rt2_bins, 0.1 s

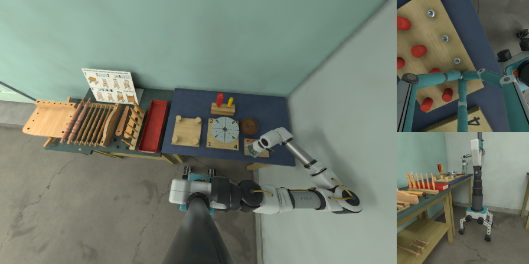R 325 -365 869, 0 0 -100, -54 84 0, 3, tips 0 -11 199, 6 2 199, -6 3 199. Base. Camera 62 -4 1851, 36 4 -93, 11 -99 -1

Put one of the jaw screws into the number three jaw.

0 128 128 130 128 128 128 255 128 128 128 128 128 128 128 128 128 128 128 128
